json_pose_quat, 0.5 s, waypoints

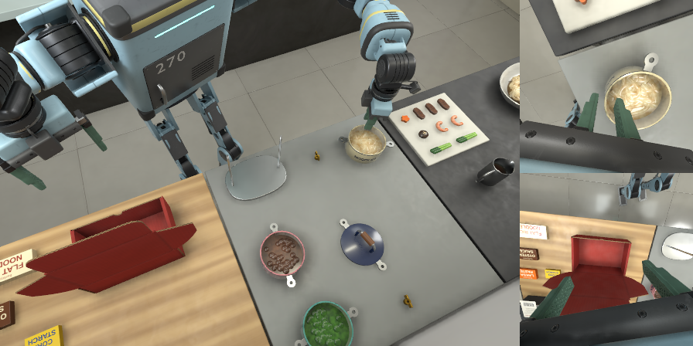R 310 -379 339, 0 0 -100, 0 100 0, 110. L 537 323 71, -1 0 -100, 65 -76 0, 26. Base. Camera 753 -312 817, -36 32 -88, 67 74 -1
{"right": {"position": [0.310, -0.379, 0.339], "rotation": [0.002, -0.001, 1.000, 0.002], "gripper": 0.110}, "left": {"position": [0.537, 0.323, 0.071], "rotation": [0.001, 0.937, 0.348, -0.005], "gripper": 0.026}, "base": [0.000, 0.000, 0.000]}

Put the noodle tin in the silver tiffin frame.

{"right": {"position": [0.310, -0.380, 0.339], "rotation": [0.000, 0.000, 1.000, 0.000]}, "left": {"position": [0.535, 0.323, 0.040], "rotation": [0.000, 0.940, 0.341, -0.004], "gripper": 0.000}}
